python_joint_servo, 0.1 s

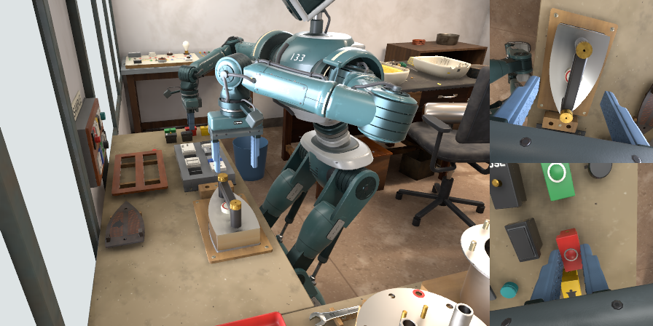R joints 59 86 -72 121 -100 79 40, 343 -381 43, 2 -1 -100, -7 -100 1, 23. L joints 100 66 -87 114 99 -100 -48, 399 297 195, 0 0 -100, 99 -11 0, 75. Torso joints 347. Base. Camera 649 979 560, -33 -83 -45, -93 37 0
right.servo_j([1.022, 1.497, -1.250, 2.120, -1.742, 1.387, 0.698])
right.gripper.move(0.023)
left.servo_j([1.747, 1.159, -1.510, 1.995, 1.725, -1.745, -0.832])
left.gripper.move(0.075)
torso.move(0.347)
base.move(0.000, 0.000, 0.000)

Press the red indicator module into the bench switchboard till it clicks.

right.servo_j([1.040, 1.498, -1.231, 2.130, -1.722, 1.419, 0.702])
right.gripper.move(0.015)
